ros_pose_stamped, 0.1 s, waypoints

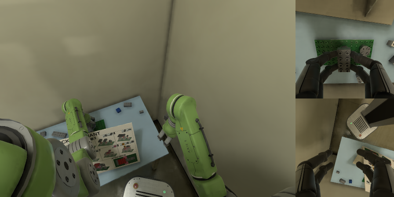R 344 -53 313, 0 0 -100, -77 63 0, 60, tips 18 -38 146, 18 37 147, -18 37 147, -18 -38 147. L 409 480 61, -1 -1 -100, -51 86 0, 25, tips 18 18 146, 18 -23 146, -18 -22 146, -18 19 146. Base. Camera 104 14 929, 57 10 -81, 17 -99 0
right_pose: {position: {x: 0.3439, y: -0.0530, z: 0.3127}, orientation: {x: 0.428, y: -0.904, z: 0.000, w: 0.001}}
right_gripper: {position: 0.0596}
right_thumb: {thumb_x: 0.0184, thumb_y: -0.0381, thumb_z: 0.1464}
right_index: {index_x: 0.0184, index_y: 0.0375, index_z: 0.1465}
right_middle: {middle_x: -0.0184, middle_y: 0.0375, middle_z: 0.1465}
right_ring: {ring_x: -0.0184, ring_y: -0.0380, ring_z: 0.1465}
left_pose: {position: {x: 0.4086, y: 0.4799, z: 0.0609}, orientation: {x: 0.267, y: -0.964, z: 0.003, w: 0.006}}
left_gripper: {position: 0.0249}
left_thumb: {thumb_x: 0.0184, thumb_y: 0.0179, thumb_z: 0.1461}
left_index: {index_x: 0.0184, index_y: -0.0230, index_z: 0.1463}
left_middle: {middle_x: -0.0184, middle_y: -0.0217, middle_z: 0.1459}
left_ring: {ring_x: -0.0184, ring_y: 0.0193, ring_z: 0.1456}
base: {forward: 0.0000, left: 0.0000, turn_left: 0.000}

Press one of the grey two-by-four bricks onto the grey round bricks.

right_pose: {position: {x: 0.3440, y: -0.0536, z: 0.3126}, orientation: {x: 0.428, y: -0.904, z: 0.000, w: 0.001}}
right_gripper: {position: 0.0590}
right_thumb: {thumb_x: 0.0184, thumb_y: -0.0387, thumb_z: 0.1468}
right_index: {index_x: 0.0184, index_y: 0.0377, index_z: 0.1466}
right_middle: {middle_x: -0.0184, middle_y: 0.0377, middle_z: 0.1466}
right_ring: {ring_x: -0.0184, ring_y: -0.0385, ring_z: 0.1466}
left_pose: {position: {x: 0.4088, y: 0.4804, z: 0.0501}, orientation: {x: 0.270, y: -0.963, z: -0.002, w: 0.004}}
left_gripper: {position: 0.0102}
left_thumb: {thumb_x: 0.0183, thumb_y: -0.0093, thumb_z: 0.1324}
left_index: {index_x: 0.0184, index_y: 0.0161, index_z: 0.1267}
left_middle: {middle_x: -0.0184, middle_y: 0.0162, middle_z: 0.1263}
left_ring: {ring_x: -0.0184, ring_y: -0.0156, ring_z: 0.1276}
base: {forward: 0.0005, left: -0.0002, turn_left: 0.000}
